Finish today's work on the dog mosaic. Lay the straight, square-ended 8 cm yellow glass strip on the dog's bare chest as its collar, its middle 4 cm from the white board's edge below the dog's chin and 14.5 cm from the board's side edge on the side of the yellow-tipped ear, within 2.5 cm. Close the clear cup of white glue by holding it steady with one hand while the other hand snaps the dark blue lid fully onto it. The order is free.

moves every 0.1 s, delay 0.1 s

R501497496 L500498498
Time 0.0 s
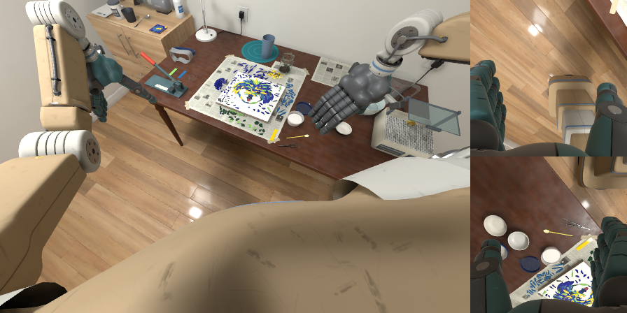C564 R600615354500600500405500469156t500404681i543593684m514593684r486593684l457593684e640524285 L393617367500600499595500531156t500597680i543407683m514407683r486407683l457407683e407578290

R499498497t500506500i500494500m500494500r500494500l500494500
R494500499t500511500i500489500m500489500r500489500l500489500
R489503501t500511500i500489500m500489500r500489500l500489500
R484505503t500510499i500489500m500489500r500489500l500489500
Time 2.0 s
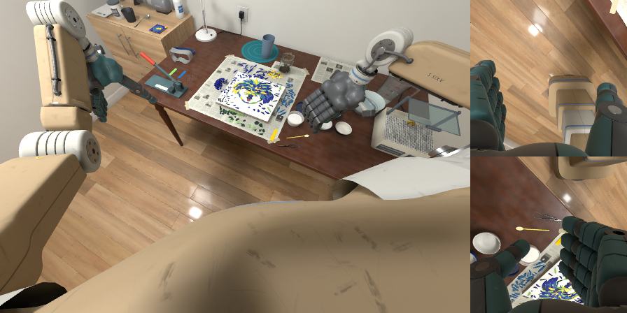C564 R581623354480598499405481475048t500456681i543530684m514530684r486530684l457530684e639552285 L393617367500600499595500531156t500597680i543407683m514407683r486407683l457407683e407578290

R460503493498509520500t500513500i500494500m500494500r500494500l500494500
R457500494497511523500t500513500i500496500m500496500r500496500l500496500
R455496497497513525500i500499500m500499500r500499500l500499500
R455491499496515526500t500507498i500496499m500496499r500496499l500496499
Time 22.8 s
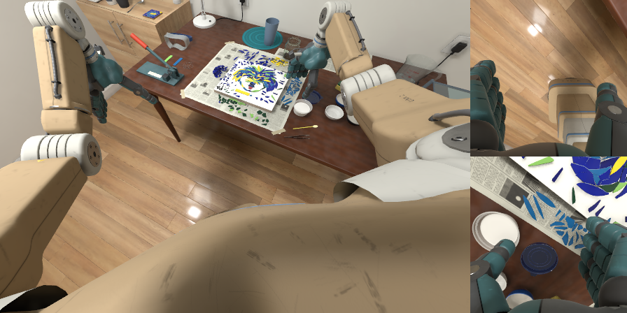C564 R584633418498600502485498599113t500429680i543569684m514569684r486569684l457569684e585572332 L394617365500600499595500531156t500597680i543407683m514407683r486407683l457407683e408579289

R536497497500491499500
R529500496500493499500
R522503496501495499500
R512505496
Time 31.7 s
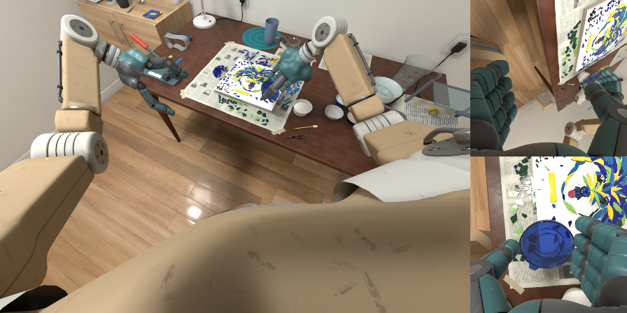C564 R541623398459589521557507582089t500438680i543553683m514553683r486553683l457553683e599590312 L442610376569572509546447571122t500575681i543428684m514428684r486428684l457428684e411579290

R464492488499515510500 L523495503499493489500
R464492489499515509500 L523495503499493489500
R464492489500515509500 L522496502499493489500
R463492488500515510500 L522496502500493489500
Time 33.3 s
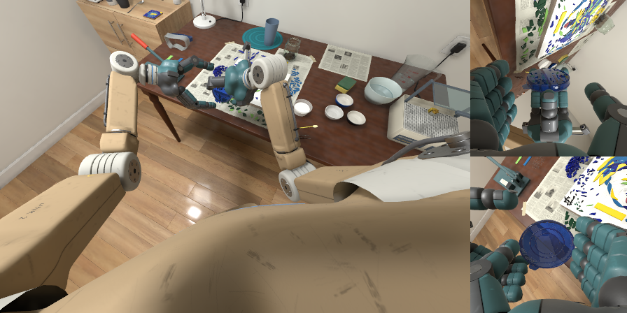C564 R491614385452568555588542524089t500438680i543553683m514553683r486553683l457553683e551618288 L472611383586544525508440580122t500575681i543428684m514428684r486428684l457428684e426593285

hold
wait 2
L500497498
R500499500 L500496497
hold
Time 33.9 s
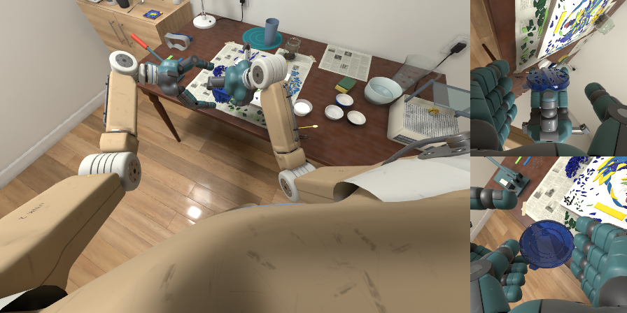C564 R491614385452568555588542523089t500438680i543553683m514553683r486553683l457553683e551618287 L472610383586544525508440580122t500575681i543428684m514428684r486428684l457428684e426593285

hold
L504502499500500499500
L510506501t500496500i500504500m500504500r500504500l500504500
L517509503
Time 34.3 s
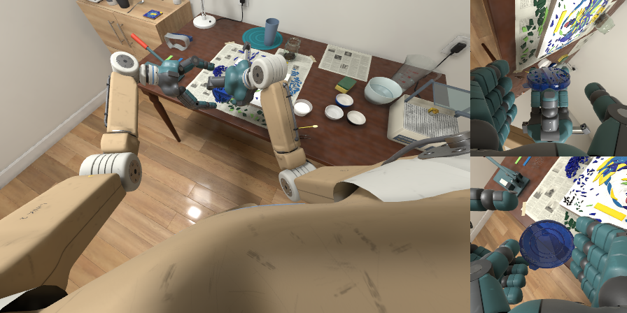C564 R491614385452568555588542523089t500438680i543553683m514553683r486553683l457553683e551618288 L474611383586544525507440580122t500575681i543428684m514428684r486428684l457428684e426593285

L521510504500500500500t500496500i500504500m500504500r500504500l500504500
L521510504t500500499i500499500m500499500r500499500l500499500
L518508503500500500500t500493501i500502500m500502500r500502500l500502500
L513505502t500498500
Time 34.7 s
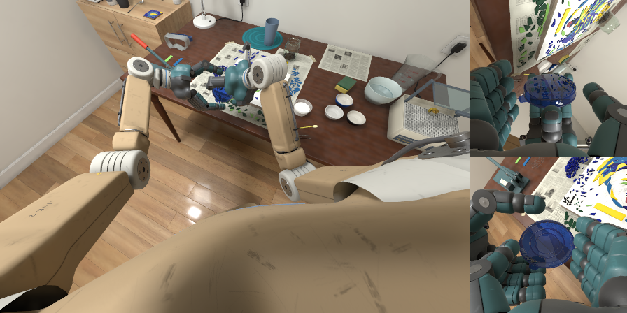C564 R491614385452568555588542523089t500438680i543553683m514553683r486553683l457553683e551618288 L482616386587543525507440580115t500572680i543431684m514431684r486431684l457431684e431593286

L507502500t500494501
L503499499t500486500i500505500m500505500r500505500l500505500
Lt500498500i500501500m500501500r500501500l500501500
Lt500503500
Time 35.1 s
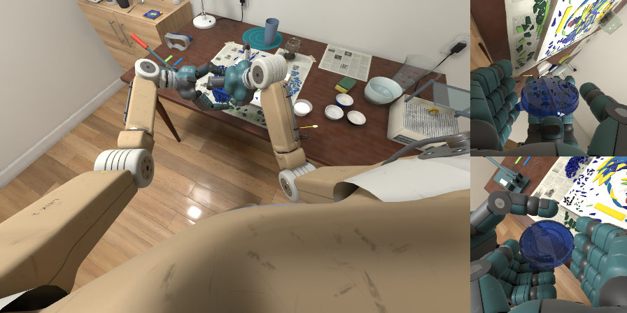C564 R491614385452568555588542523089t500438680i543553683m514553683r486553683l457553683e551618288 L485618387587543525507440580104t500564681i543434684m514434684r486434684l457434684e434592287

hold
Lt500498500i500502500m500502500r500502500l500502500
Lt500490500i500508500m500508500r500508500l500508500
Li500511500m500511500r500511500l500511500
Lt500490500i500511500m500511500r500511500l500511500
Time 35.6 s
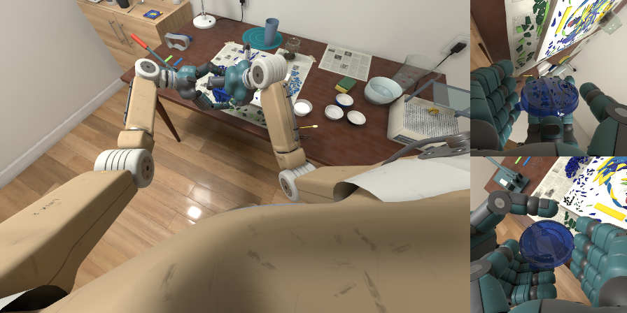C564 R491614385452568555588542523089t500438680i543553683m514553683r486553683l457553683e551618288 L485618387587544525507440580103t500565681i543436684m514436684r486436684l457436684e434592287

Lt500502500i500511500m500511500r500511500l500511500
Li500512500m500512500r500512500l500512500
Li500512500m500512500r500498500l500512500
Lt500498500i500499500m500499500r500498500l500499500
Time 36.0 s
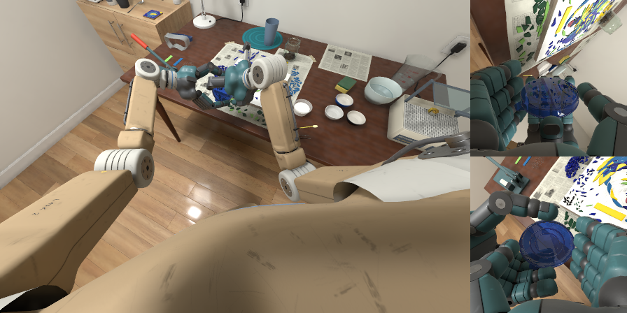C564 R491614385452568555588542523089t500438680i543553683m514553683r486553683l457553683e551618288 L485618387587544525507440580088t500562681i543449684m514449684r486449684l457449684e434592287

Lt500493499i500498499m500498499r500497499l500498499
Lt500489499i500500499m500499499l500500499
Lt500489500m500503500r500502500
Lt500490500i500505500m500505500r500504500l500505500
Lm500506500r500505500
L499499498t500491500
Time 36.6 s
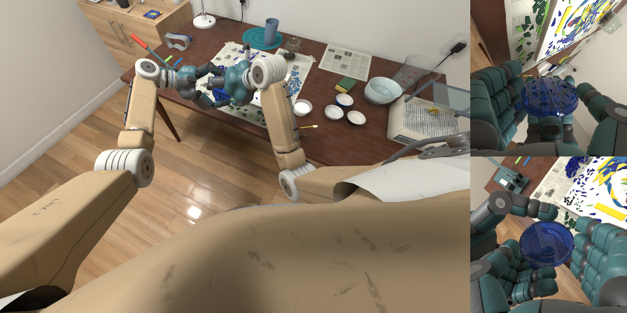C564 R491615385452568555588542523089t500438680i543553683m514553683r486553683l457553683e551618287 L485618387587544525507440580085t500560680i543449683m514449683r486449683l457449683e434592287

hold
Rt500507500i500497500m500497500r500497500l500497500
Rt500502500i500499500m500499500r500499500l500499500
Rt500499500i500501500m500501500r500501500l500501500
Rt500499500i500501500m500501500r500501500l500501500
Rt500498500i500502500m500502500r500502500l500502500
Rt500498500i500503500m500503500r500503500l500503500
Rt500494500i500508500m500508500r500508500l500508500
Rt500491500i500513500m500513500r500513500l500513500
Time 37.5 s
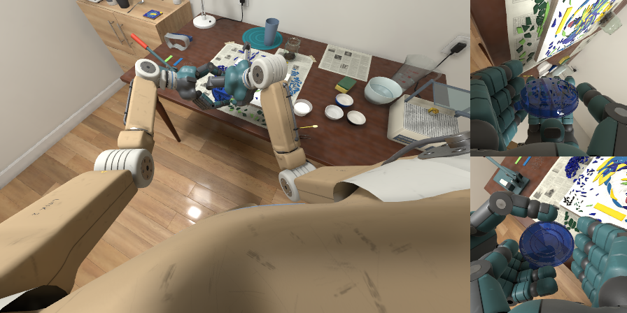C564 R491614385452568555588542523094t500435680i543555683m514555683r486555683l457555683e551618288 L485618387587544525507440580084t500560680i543450684m514450684r486450684l457450684e434592287

Rt500493500
Rt500497500
hold
hold
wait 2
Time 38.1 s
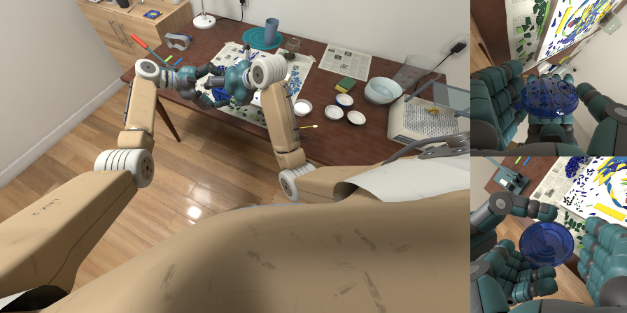C564 R491614385452568555588542523112t500429680i543567683m514567683r486567683l457567683e551618288 L485618387587544525507440580084t500560680i543450684m514450684r486450684l457450684e434592287

R500498498
R503494495
R506489491
R510485487
R513483486 L498497497
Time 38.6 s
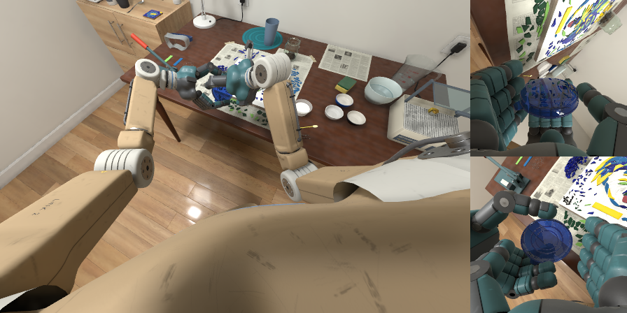C564 R493612383452568555588542523112t500429680i543567683m514567683r486567683l457567683e552618287 L485618387587543525507440580084t500560680i543450684m514450684r486450684l457450684e434592287

R517487489 L492494496
R520494493 L484490494
R524503500 L474485491
R526509505 L467482489501501500500
